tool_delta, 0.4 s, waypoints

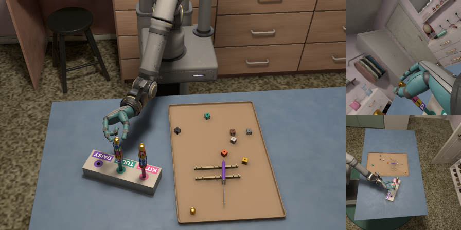R -150 830 731, 21 4 -98, -98 0 -21, 12, tips 13 22 105, 13 56 105, 5 37 62. Base. Camera 1852, 0 71 70, 100 0 0

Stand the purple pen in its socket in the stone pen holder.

R503434507493474504499t500500500i500500500m500500500
